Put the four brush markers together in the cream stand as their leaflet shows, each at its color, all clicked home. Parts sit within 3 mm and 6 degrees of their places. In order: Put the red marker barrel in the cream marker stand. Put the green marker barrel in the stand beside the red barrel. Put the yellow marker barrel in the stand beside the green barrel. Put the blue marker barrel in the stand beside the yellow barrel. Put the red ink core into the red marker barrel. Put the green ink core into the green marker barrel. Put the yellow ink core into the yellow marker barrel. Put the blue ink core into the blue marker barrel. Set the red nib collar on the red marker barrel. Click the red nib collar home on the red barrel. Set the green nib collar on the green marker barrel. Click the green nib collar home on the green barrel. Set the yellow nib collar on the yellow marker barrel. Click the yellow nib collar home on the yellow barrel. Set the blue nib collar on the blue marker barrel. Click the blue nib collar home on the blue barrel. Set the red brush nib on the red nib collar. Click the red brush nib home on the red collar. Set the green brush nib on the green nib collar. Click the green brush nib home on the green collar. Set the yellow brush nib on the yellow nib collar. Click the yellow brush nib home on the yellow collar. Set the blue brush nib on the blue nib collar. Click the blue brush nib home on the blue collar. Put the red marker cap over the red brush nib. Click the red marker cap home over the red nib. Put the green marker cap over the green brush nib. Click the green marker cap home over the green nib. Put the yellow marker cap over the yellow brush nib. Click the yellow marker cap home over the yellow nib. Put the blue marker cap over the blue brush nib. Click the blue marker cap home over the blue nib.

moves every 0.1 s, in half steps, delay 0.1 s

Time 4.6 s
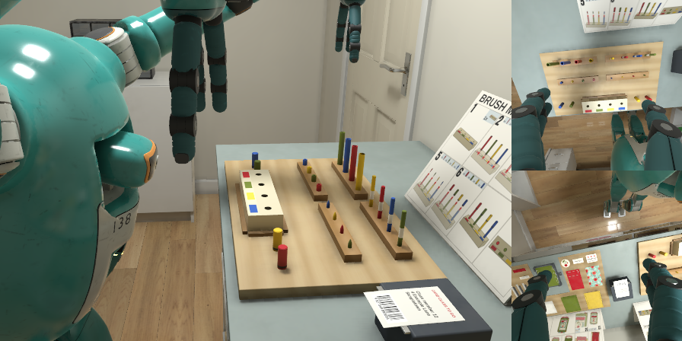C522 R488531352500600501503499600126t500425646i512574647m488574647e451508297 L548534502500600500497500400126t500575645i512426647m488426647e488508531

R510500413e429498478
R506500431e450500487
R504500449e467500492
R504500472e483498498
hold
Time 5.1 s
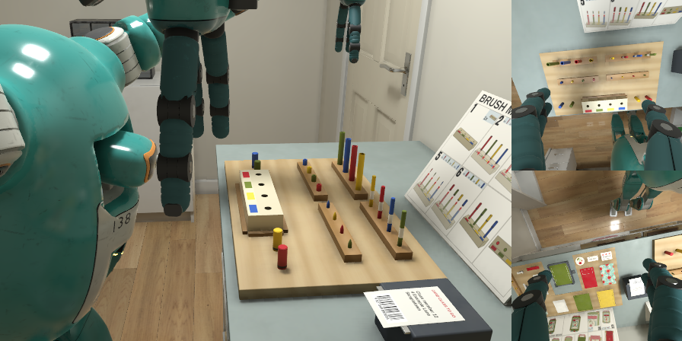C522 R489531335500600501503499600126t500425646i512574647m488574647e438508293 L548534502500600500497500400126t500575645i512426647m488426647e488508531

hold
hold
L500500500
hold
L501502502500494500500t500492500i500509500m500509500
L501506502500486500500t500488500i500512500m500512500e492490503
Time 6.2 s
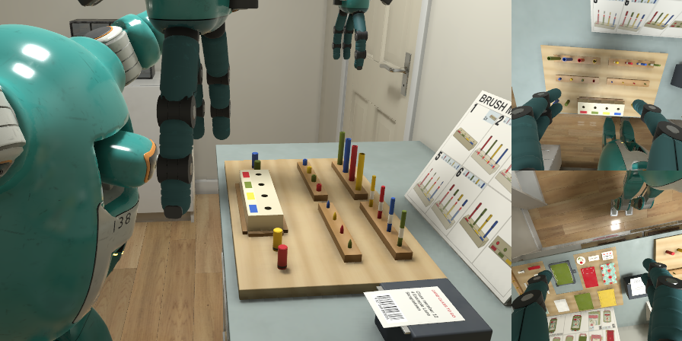C522 R490531335500600501503499600126t500425646i512574647m488574647e438508293 L550539504500600500516500401097t500559646i512445647m488445647e486507533

R500500500 L511530514500478500500t500493500i500512500m500512500
L509530516500478500500t500493500i500512500m500512500
L509530516499478498500t500492500i500512500m500512500
L509532516500478500500t500491500i500512500m500512500
L509532516500476500500t500491500i500512500m500512500
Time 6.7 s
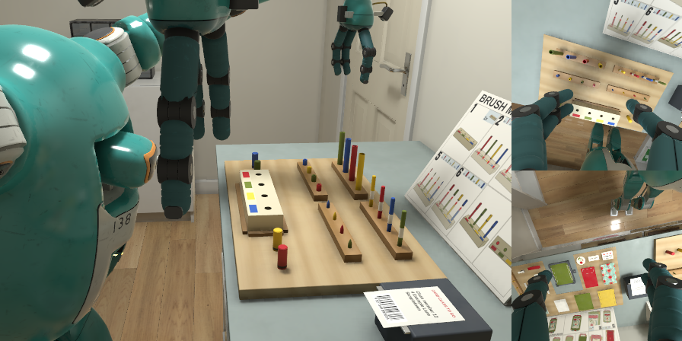C522 R490531335500600501503499600126t500425646i512574647m488574647e438508293 L553547508500600500536500407071t500549646i512462647m488462647e486510535

L510530513500476500500t500491500i500512500m500512500
L510530513500478500500t500491500i500512500m500512500
L509532516500478500500t500489500i500505500m500505500
L509532516500478500500t500488500i500505500m500505500
L509532516500478500500t500488500i500504500m500504500
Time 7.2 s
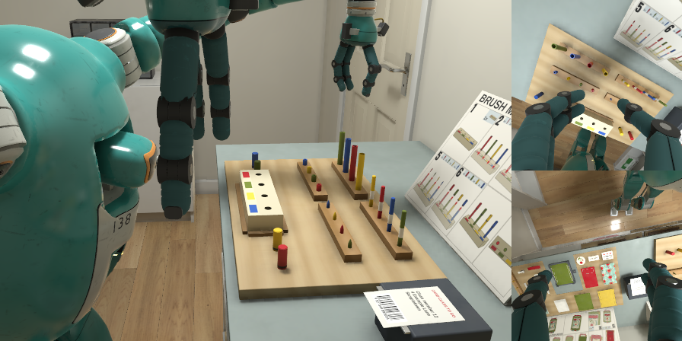C522 R490531335500600501503499600126t500425646i512574647m488574647e438508293 L555556512500600500555500417042t500535646i512476647m488476647e487514536

L510530513500478500500t500488500
L510530513500478500500t500495499i500506499m500506499
L510532513500478500500t500497500i500501500m500501500
L510532513499478498500t500495499i500503499m500503499
L508532514500478500500t500497500i500499500m500499500
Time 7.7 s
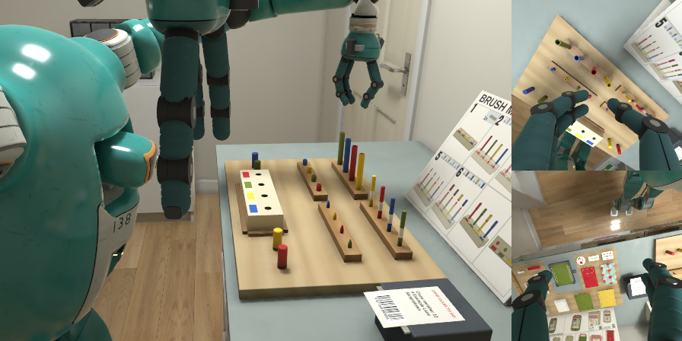C522 R490531335500600501503499600126t500425646i512574647m488574647e438508293 L558565516500600500572500430025t500524645i512481646m488481646e487517537

L508530514500478500500
L510532513500478500500
L510532513502478499500
L510532513502478499500
L507532512500478500500
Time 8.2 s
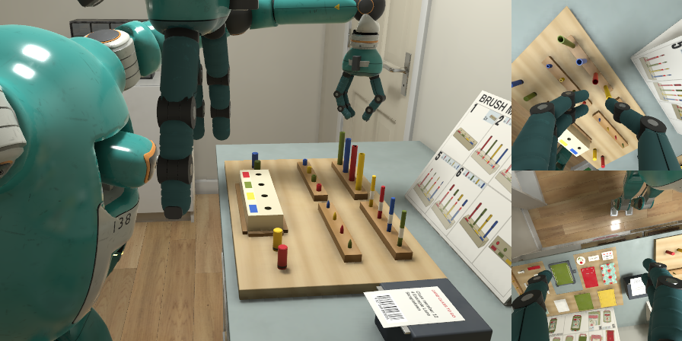C522 R490531335500600501503499600126t500425646i512574647m488574647e438508293 L560573519500600500585500447023t500521645i512481646m488481646e488520537

L506532511500478500500
L505532506500482500500
L502530503
L500524500
L500516500
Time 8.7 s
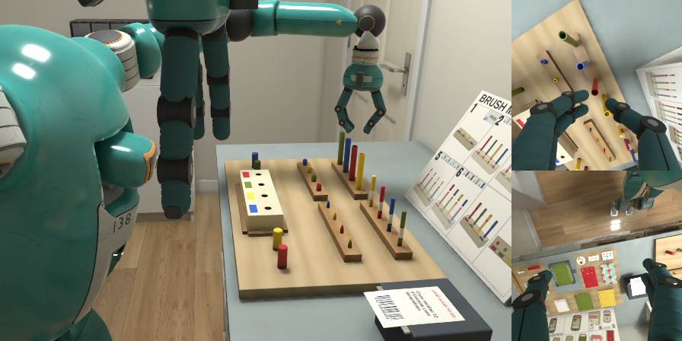C522 R490531335500600501503499600126t500425646i512574647m488574647e438508293 L561582521500600500591500459023t500521645i512481646m488481646e489524538

L500510500
hold
L500502500
hold
hold
L498496497
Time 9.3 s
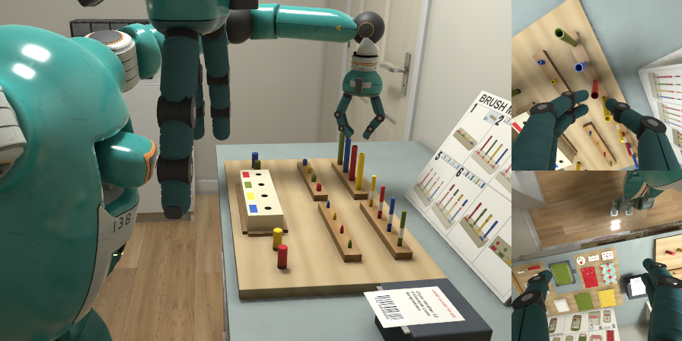C522 R490531335500600501503499600126t500425646i512574647m488574647e438508293 L561584521500600500591500459023t500521645i512481646m488481646e489524538

L496494495
L495490494
L494490492
L495502494
L498518497
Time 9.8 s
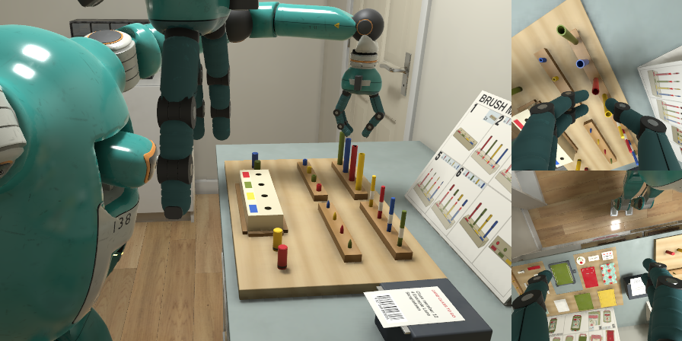C522 R490531335500600501503499600126t500425646i512574647m488574647e438508293 L560582520500600500591500459023t500521645i512481646m488481646e488523538

L500520500
L500514500
hold
L500504500
hold
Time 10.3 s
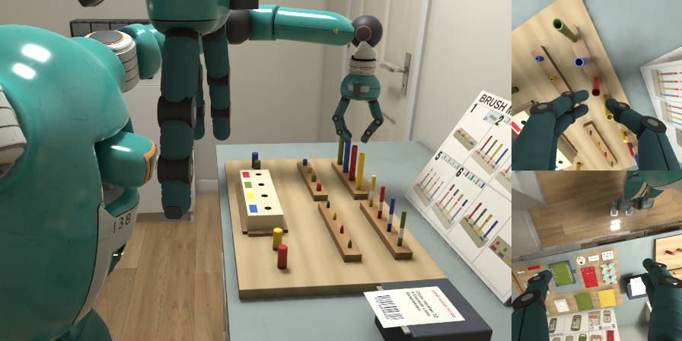C522 R490531335500600501503499600126t500425646i512574647m488574647e438508293 L560585520500600500591500459023t500521645i512481646m488481646e488525539

hold
hold
L501514502t500499500i500501500m500501500
L501528502t500496499i500503500m500503500
L498532501t500499500i500501500m500501500
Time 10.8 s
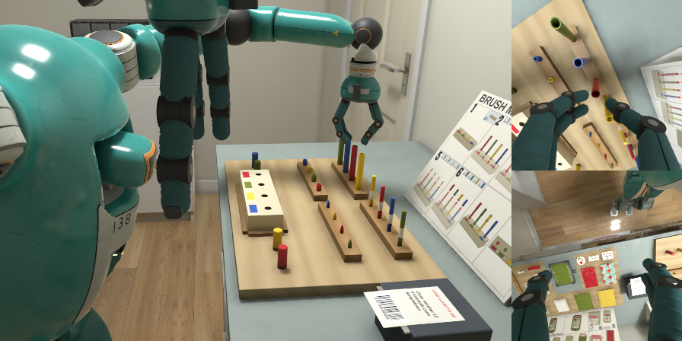C522 R490531335500600501503499600126t500425646i512574647m488574647e438508293 L560589520500600500591500459022t500520645i512481646m488481646e489526539

L500524500t500496499i500503499m500503499
L500518500t500499500i500501500m500501500
L500510500t500497499i500502499m500502499
L500504500t500500501i500500501m500500501
Lt500497500i500502500m500502500
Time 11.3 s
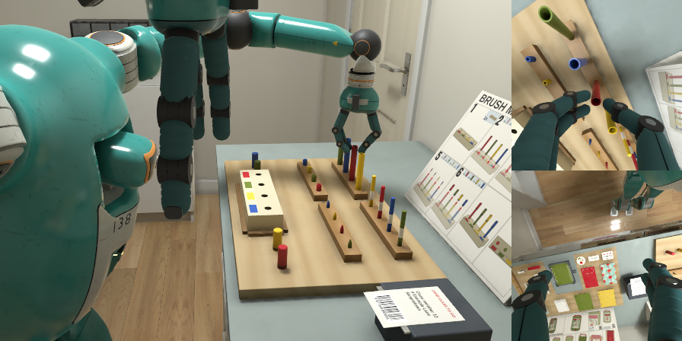C522 R490531335500600501503499600126t500425646i512574647m488574647e438508293 L560593520500600500591500459016t500517645i512484646m488484646e489528539

Lt500500501i500500501m500500501
Lt500501500i500499500m500499500
Lt500498500i500502500
Lt500498500m500498500
Li500502500
Lt500498500i500502500
Lt500498500i500502500
Lt500497500i500503500
